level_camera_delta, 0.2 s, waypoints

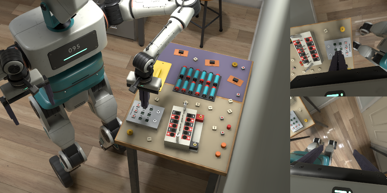R -408 1091 761, 0 100 0, -80 0 -59, 128. L -22 1286 927, 1 100 0, -95 1 33, 3. Base. Camera 1384, -1 80 60, 100 2 0

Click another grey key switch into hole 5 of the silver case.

R500500500 L491509504500500501497 B500500500
